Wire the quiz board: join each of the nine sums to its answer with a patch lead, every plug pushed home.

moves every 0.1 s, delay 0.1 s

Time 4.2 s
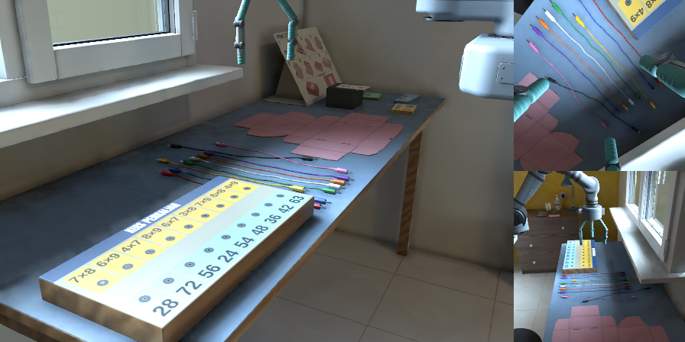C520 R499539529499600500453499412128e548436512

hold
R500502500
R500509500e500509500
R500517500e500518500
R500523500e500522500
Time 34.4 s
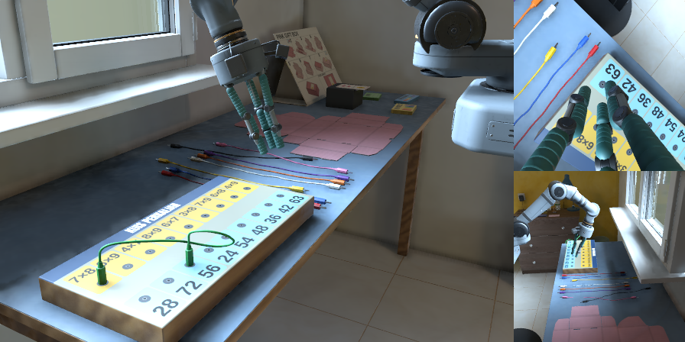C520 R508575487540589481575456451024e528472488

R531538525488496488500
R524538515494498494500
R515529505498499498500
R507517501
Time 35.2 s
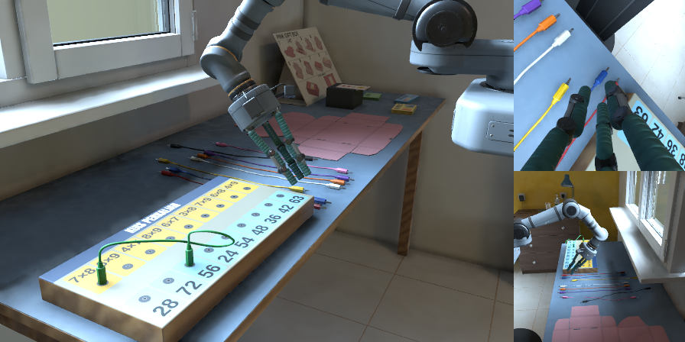C520 R521594497556578470568437463024e519494507

R506508497500499500500
R512517494
R514519493500499500500
R512516494
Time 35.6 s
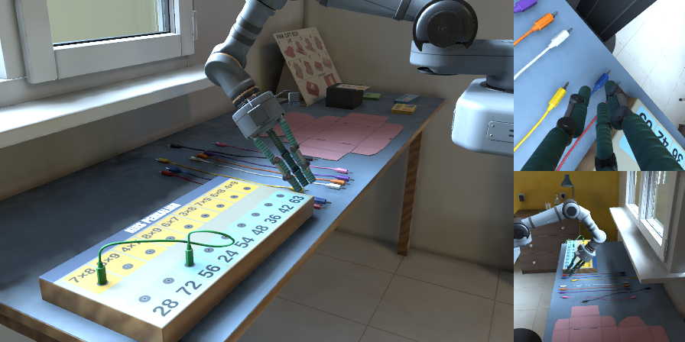C520 R525599495556578471569437464024e519495506

R508511496
R505507498
R503504499
R502504499
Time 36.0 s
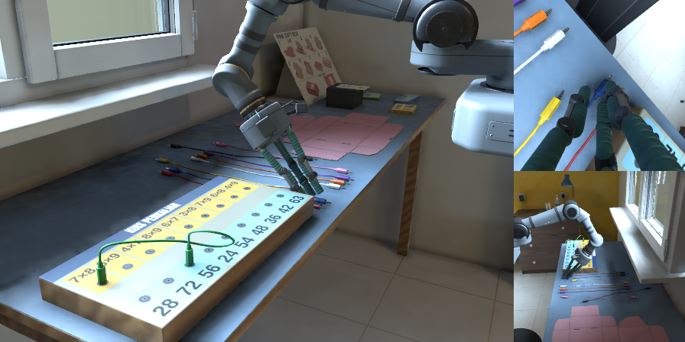C520 R528603494556578471569437464024e518497505

R502503499500499500500
hold
hold
hold
R502503499500500499476
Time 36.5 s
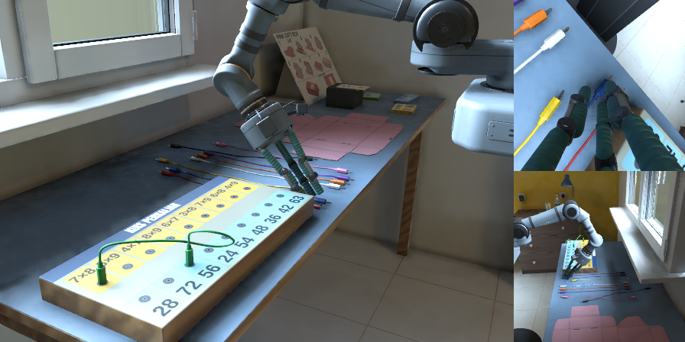C520 R528603494555578471569437464024e518496505

hold
R502504499
hold
hold
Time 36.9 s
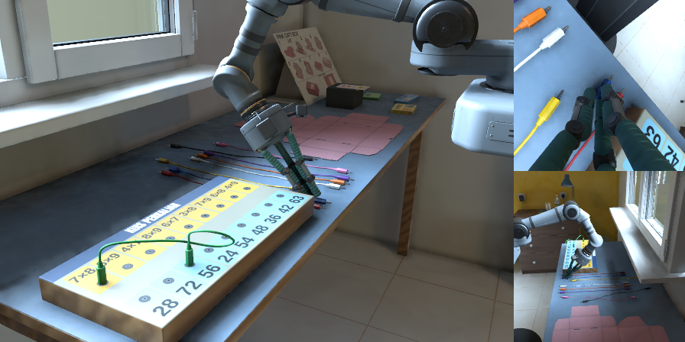C520 R528604493556578471569437464009e518497505

hold
hold
hold
hold
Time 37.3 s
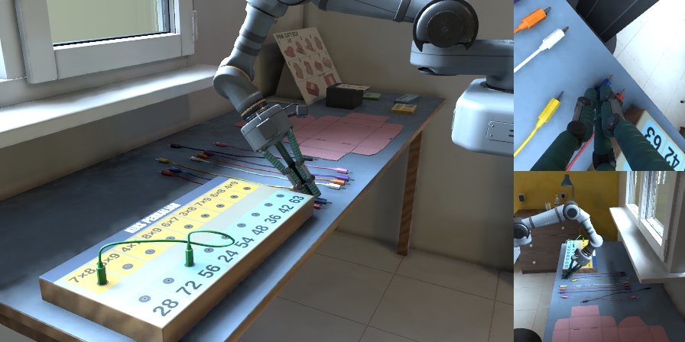C520 R528604493556578471569437464008e518497505

R500490500
R500478501500501500500
R503461503499505500500
R506446505498512498500e522463510
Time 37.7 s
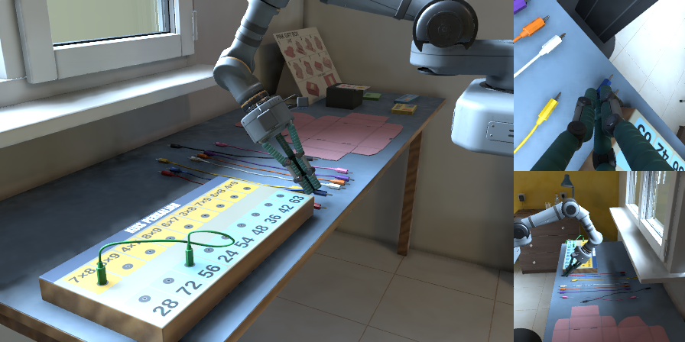C520 R529598494555578470569437463007e519493505

R512440510496522495500
R517441513495531492500
R519449516493536490500
R519456516492538487500
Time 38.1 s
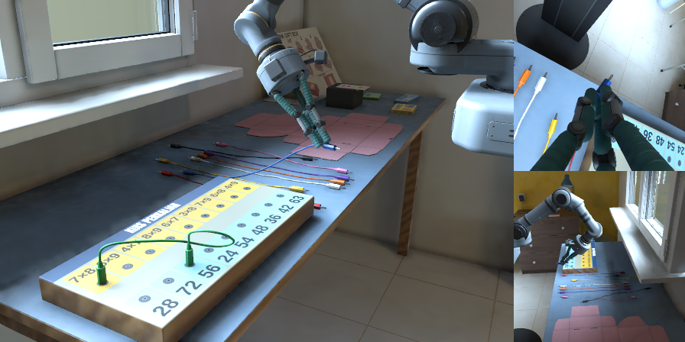C520 R534572498545573448547431444007e532476514

R516462513491538485500
R512465510490537484500
R507466507489536483500
R501468504489536482500
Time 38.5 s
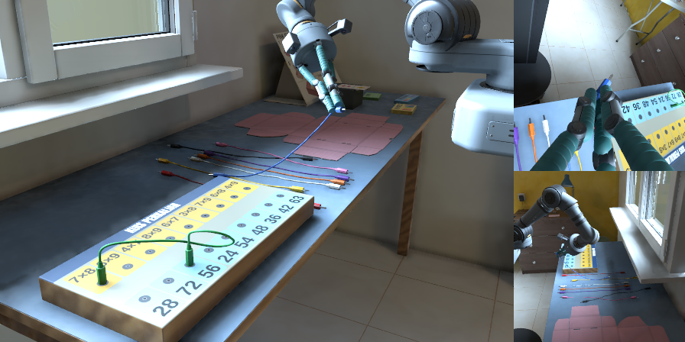C520 R540556504521557420497419441007e549470532

R493471499488535480500
R486475494486533479500
R479481490485531479500
R475485487485531478500
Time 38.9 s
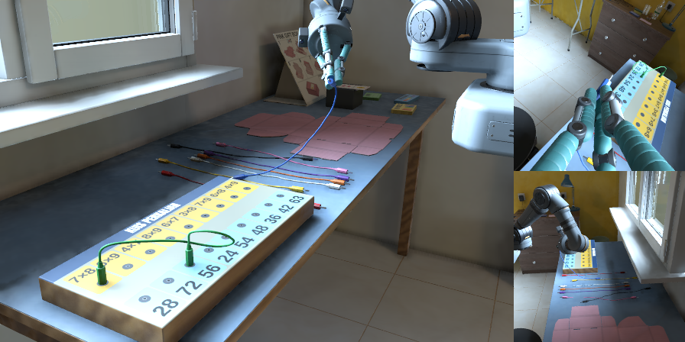C520 R536544503490539408447420472007e560467540

R473490484484529477500
R471493483483528477500
R469494482481527476500
R468494481480526476500
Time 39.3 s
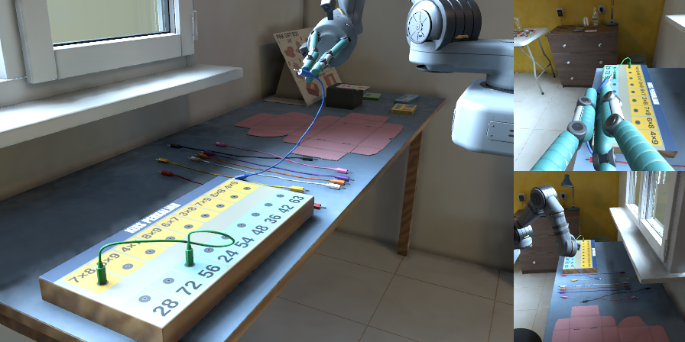C520 R524540496461525411420443520007e563468539

R467495480479524475500
R465494480479522474500
R463494479478521474500e490494471
R461493477476519474500e489492459
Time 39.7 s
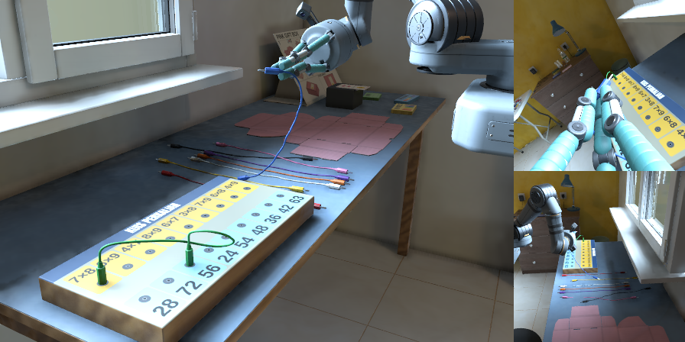C520 R509537487438517423421489561007e562467533

R459492475476517473500e487492452
R457492474476516473500e485489452
R456492475477514474500e485487454
R457491475479511475500
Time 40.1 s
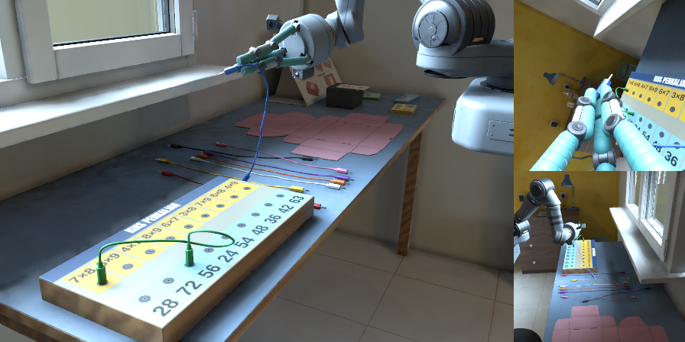C520 R491534476427519434446543572007e556464515

R458491475482508476500
R460492476484506478500
R461495475487504479500
R462498473488503478500
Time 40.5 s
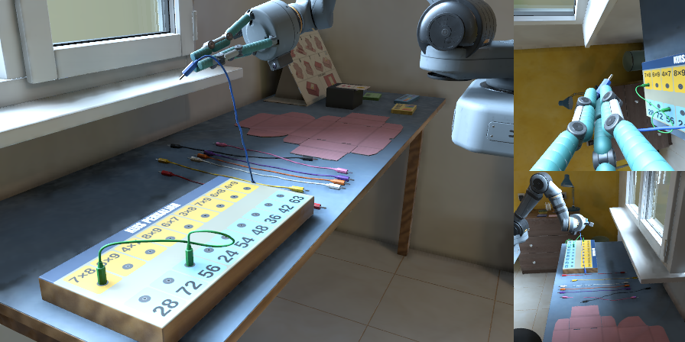C520 R473531466429528436475576560007e550459498

R465505467490503477500
R469514461493503476500
R479527455495502475500
R490538453497502476500
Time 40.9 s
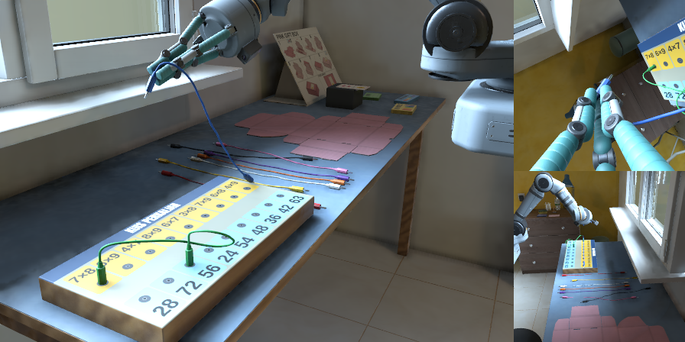C520 R459536450439543433508587549007e543460487

R499546456500503479500
R504552459501503483500
R505557465502502487500
R504559473502501491500
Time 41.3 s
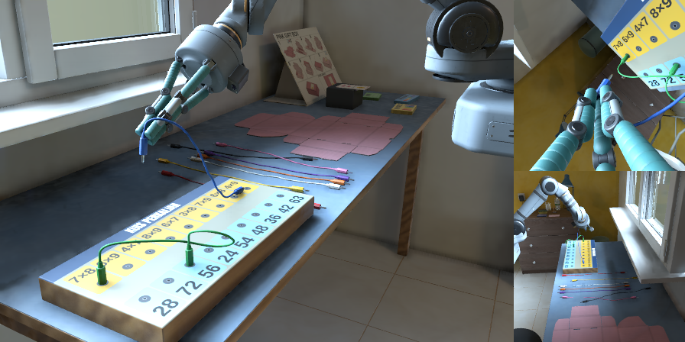C520 R459557432452558435535581547007e534467476

R503558481502501495500
R502553488
R501540494
R500525499
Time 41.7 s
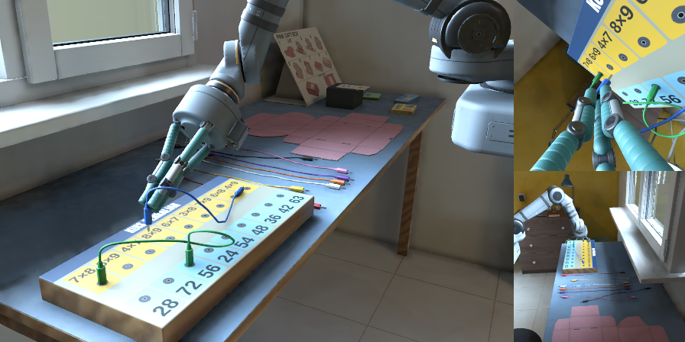C520 R461581424455563436542578547007e524481470

R501511500
hold
hold
hold
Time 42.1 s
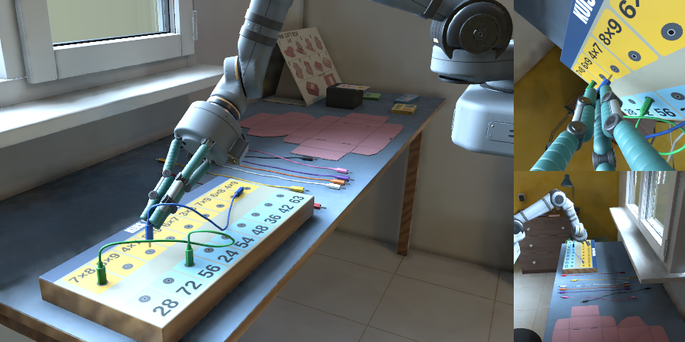C520 R461585424455563437541578548007e522486469

R500503503
R499505504
R499505502
R499504499
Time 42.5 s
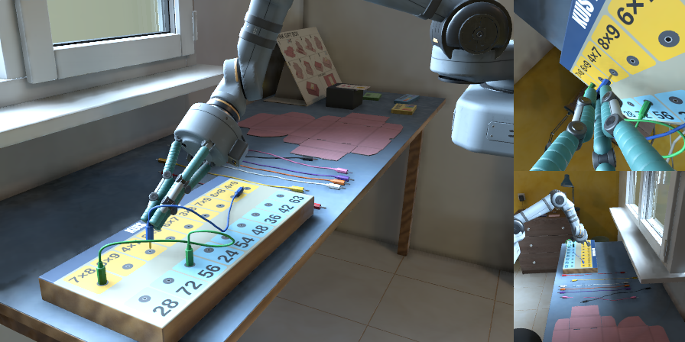C520 R461586425455563437541578548007e521487470

R499503497
R500503497
R500504499500500499500
R501507500
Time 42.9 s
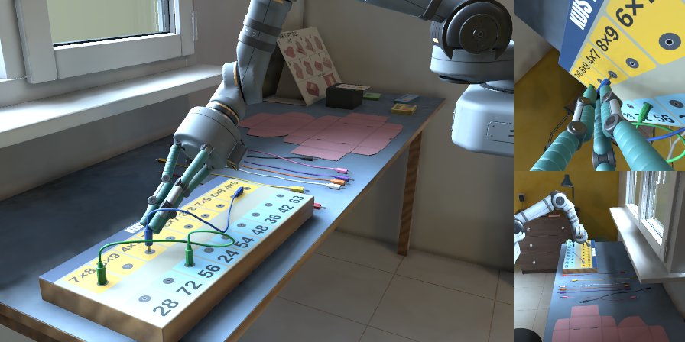C520 R460588425455563437541578548007e521489469

hold
R500506499
hold
hold
R500507499501500499500
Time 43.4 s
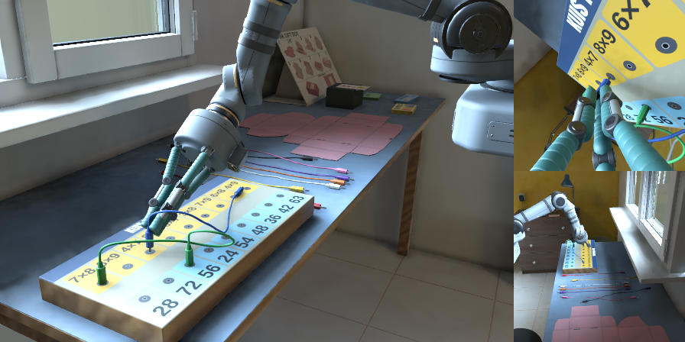C520 R461589425455563436541578548007e520490470

R500510499
R500512499501500499500
R501516499
R501516499502499498500
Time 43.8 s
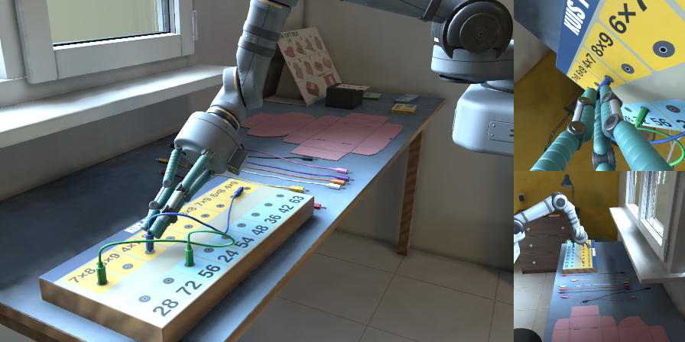C520 R461590425455563436541578547007e520491470

R501515499
hold
hold
R501507499502500498500
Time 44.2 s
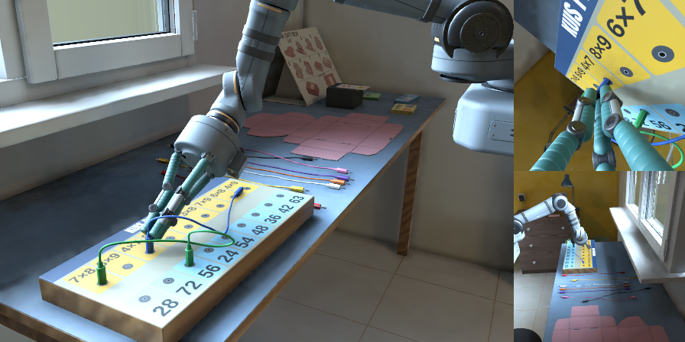C520 R460591425455562436541578547008e519493470

R500501500502500499516
R500500500
hold
R500499500500500500500
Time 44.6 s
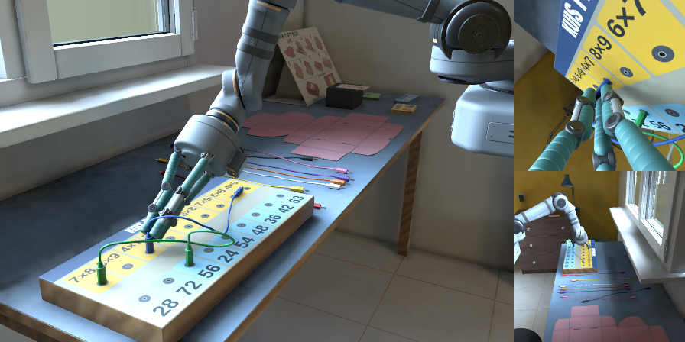C520 R460591425456563436541577548013e520491470

hold
R500500500
R501499501
R505494506
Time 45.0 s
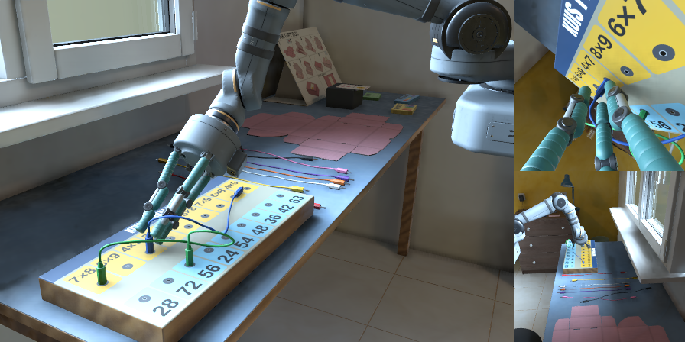C520 R460591425456563436541577548024e520491470

R509486512501500499500
R511474516504500497500
R512466515508499494500
R509466509513496493500
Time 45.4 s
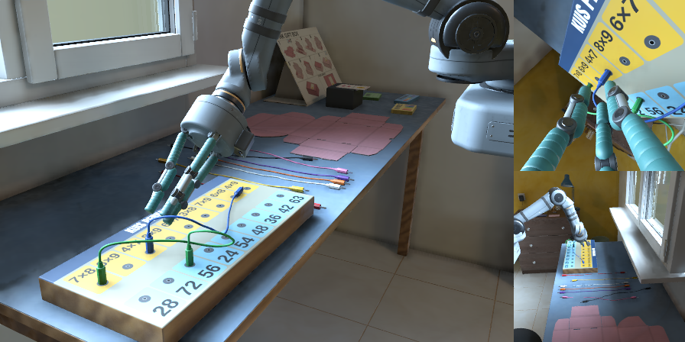C520 R464582430457567439543574551024e523483472

R505469505518493495500
R503474504522487500500
R503479505524480504500
R502483506526475507500
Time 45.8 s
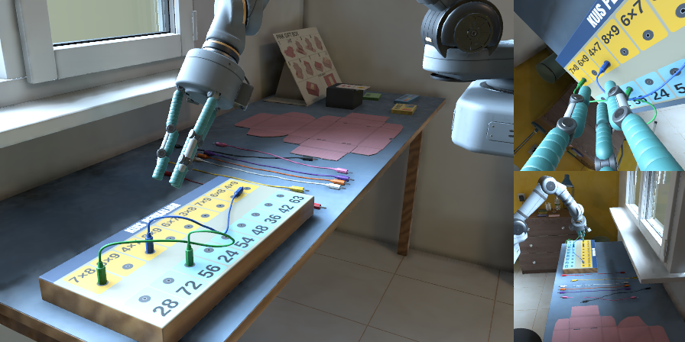C520 R467569432467583455536555575024e532468468

R502485507528473509500
R503487505528471509500
R504489506527470509500
R505492508526469509500
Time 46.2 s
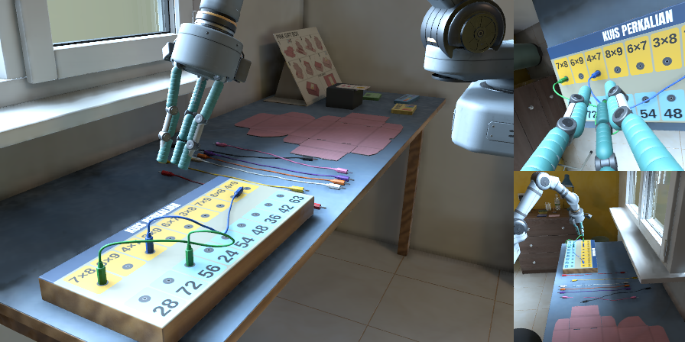C520 R468563435470592477493522597024e539462461

R506494508525467507500
R506496508525466505500
R506499509525467503500
R507501510524467501500
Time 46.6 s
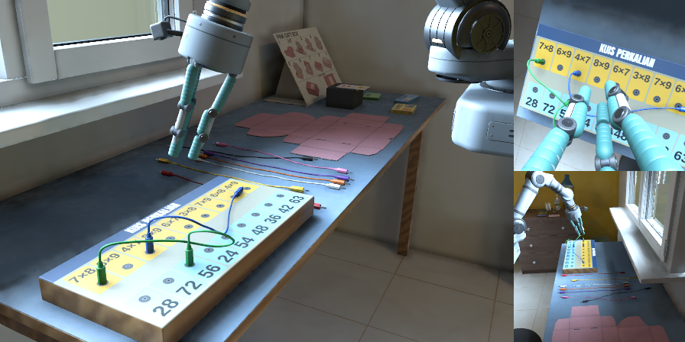C520 R471560438466594496446485583024e544460455

R507502509524467499500
R507504509524467497500
R507505508524467495500
R506505508523467492500
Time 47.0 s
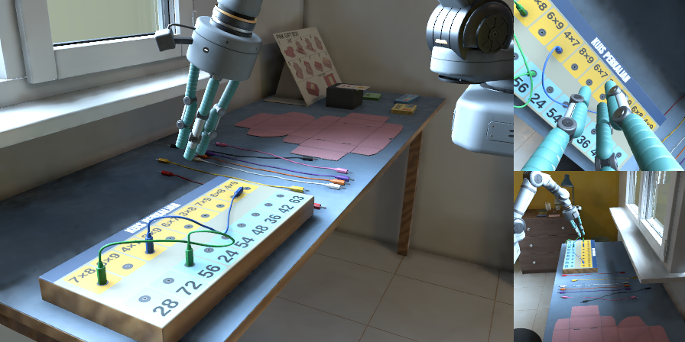C520 R474562442466593512414464536024e545459450

R506505509522468491500
R506506509521468489500
R507507508521468487500
R506507508521468485500
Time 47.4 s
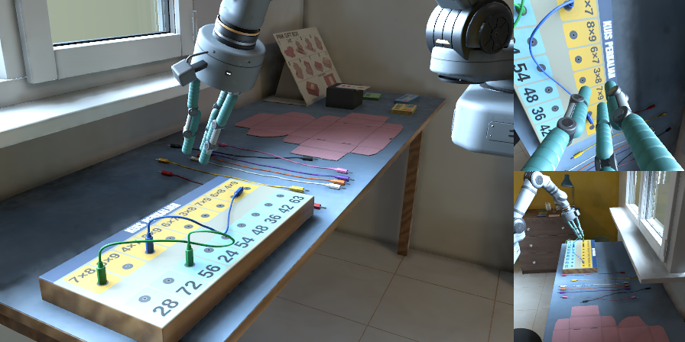C520 R477564446469591527406475479024e544462446

R506506509520469484500
R506506509518469482500
R507507509517469480500
R506507509516469478500
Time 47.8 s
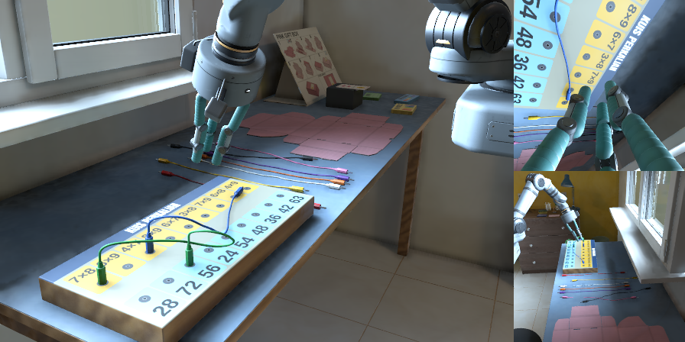C520 R479567450476588540426510434024e541466442

R506507508515470477500
R506507509513470476500
R506507509512470475500
R505507508510471474500
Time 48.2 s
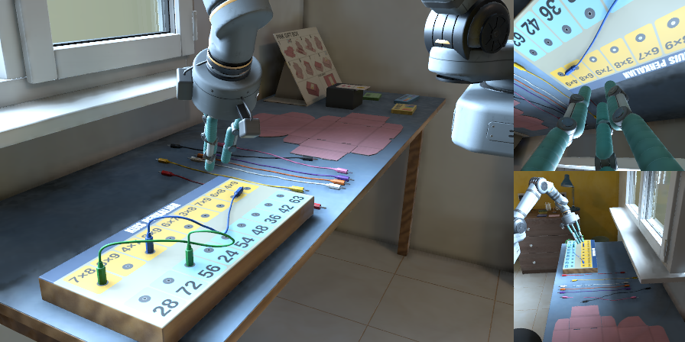C520 R482570454485585550472545415024e536472439

R505507508509471472500
R505508509508471472500
R506509510507471471500
R507510511505471470500
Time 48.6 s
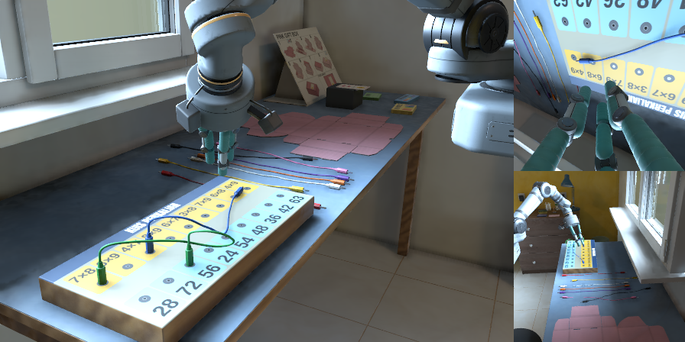C520 R484574458495582557531556423024e532478438

R507512513504472471500
R508515516502476474500
R508517517501481478500
R506517516501489487500
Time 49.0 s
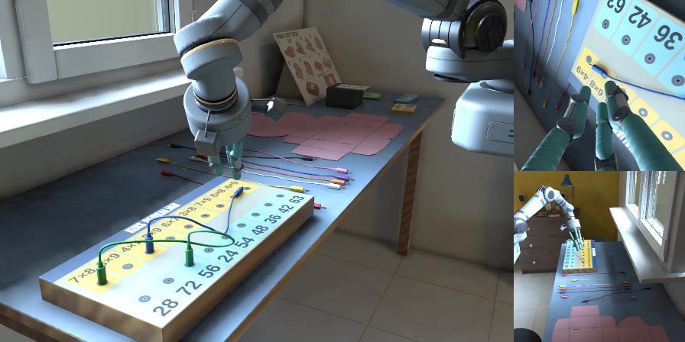C520 R488579464505578562576537447024e527485438

R504514512500496496500
R502508506
hold
R500500499500500500500
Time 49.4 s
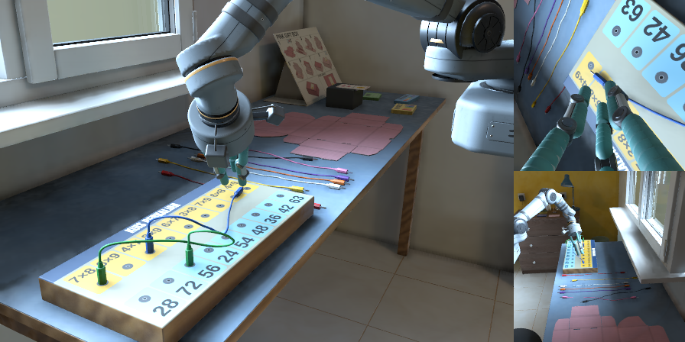C520 R489584468507578563582531453024e525488440

hold
R500501501
R501508504
R502517508
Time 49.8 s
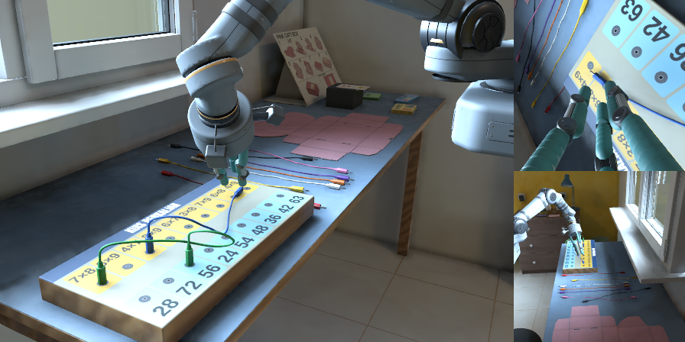C520 R489585468507578563582531453024e525488440

R502519510
R501516510
R501511507
R501506505
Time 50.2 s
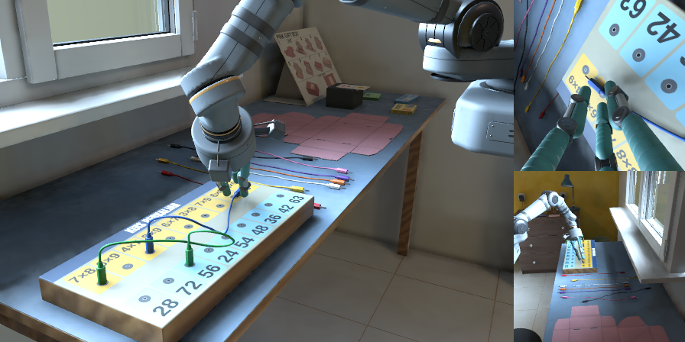C520 R490592473507578563582531452024e523492442

R500504503
R500503503500499501476
R500503502
R499503502500500500500
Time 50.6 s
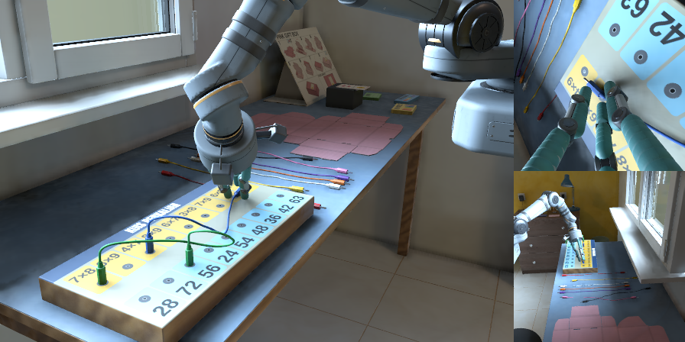C520 R490594474506578563582532453020e522492443

R499502501
hold
hold
R499491498
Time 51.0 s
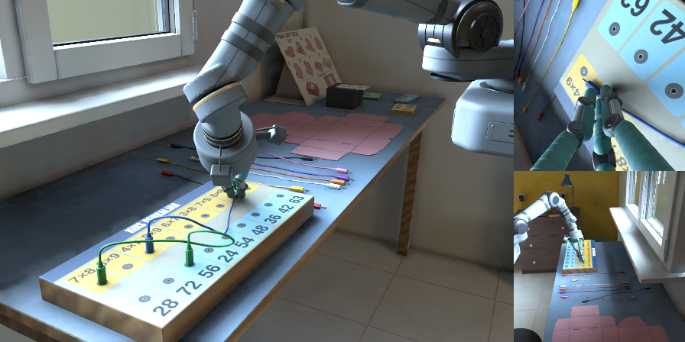C520 R490594474506578563582532453008e522493443

R498481493499501501500
R495468481498504504500
R492459470496507508500
R488460459493513515500
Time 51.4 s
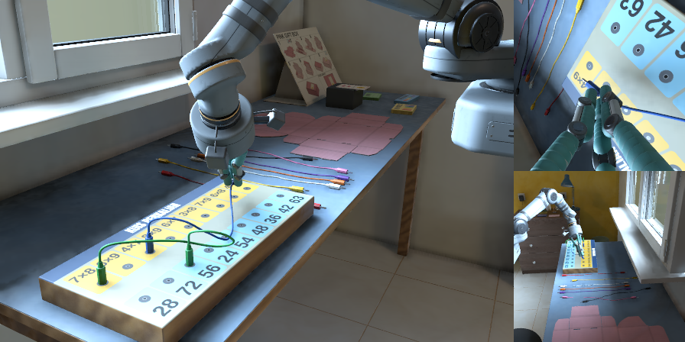C520 R488584468505580560579534449007e524488442

R486467454489519522500
R485474453487522526500
R486479454486523527500
R486483455486524528500
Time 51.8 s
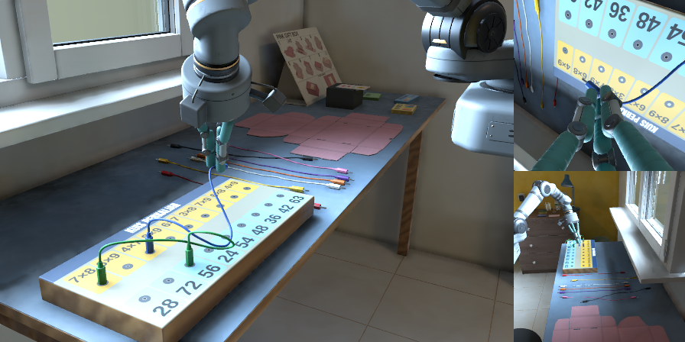C520 R482570449492588546547544423007e532477439

R486485454486524528500e521483485
R486487454486523528500
R487487456487522527500
R487488457487521526500
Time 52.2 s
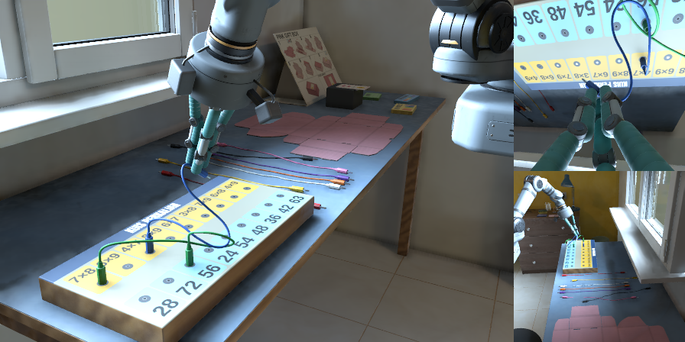C520 R477564428469589534498535406007e541469433

R487489457487521525500
R487490456487522526500
R487491454487522527500
R488496455488521525500
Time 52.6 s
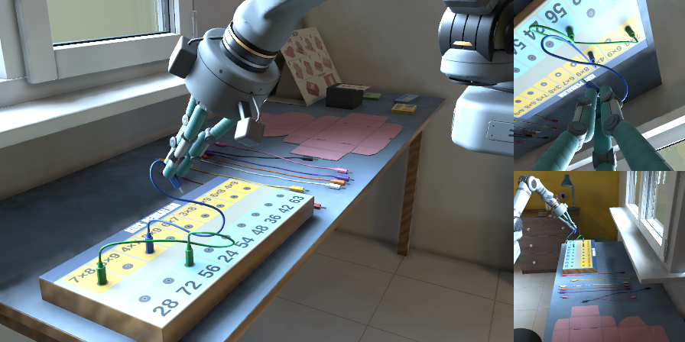C520 R472559409448580531459508409007e548470423

R489504458490518522500
R490522466491515519500
R493540475492512516500
R495549485495508511500
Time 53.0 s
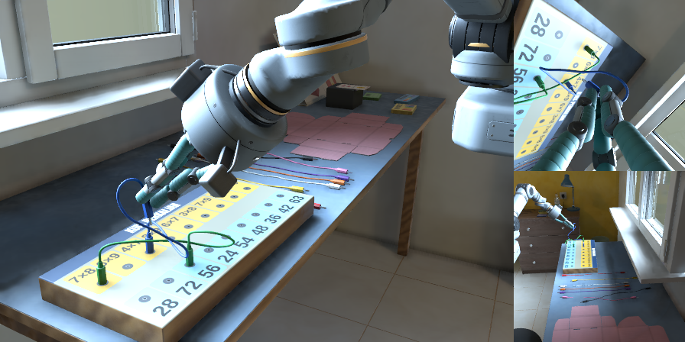C520 R468565393435567536438480424007e550483407

R498549493497504506500
R499538499
R499524502
R500511502
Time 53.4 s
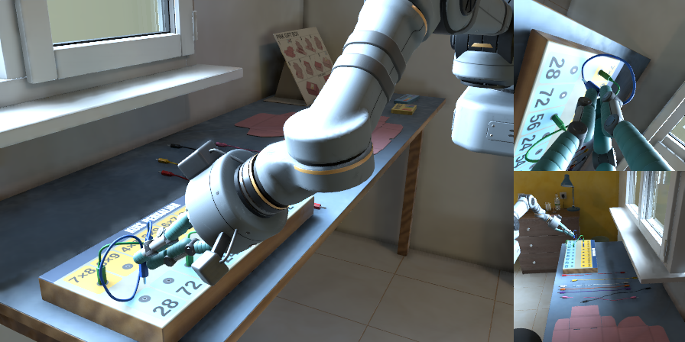C520 R467583390431563537436472429007e548501399

hold
hold
hold
R500504497500500501500
